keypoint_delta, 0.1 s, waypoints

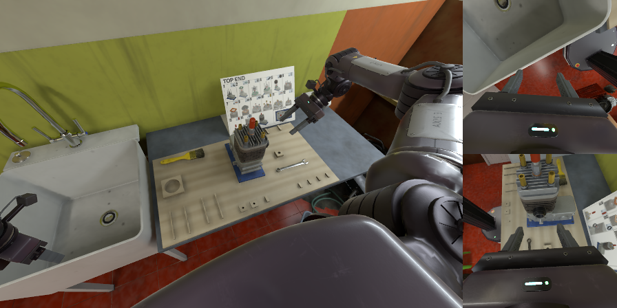R 225 475 515, -68 70 -21, -30 -1 95, 70. L -492 526 73, -1 100 -6, 97 0 -24, 70. Base. Head -28 52. Camera 1498, 0 79 61, 100 0 0

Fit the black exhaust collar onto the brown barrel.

R507483502500502501500502501 L500500500500499501500499501 B500500500 E503500
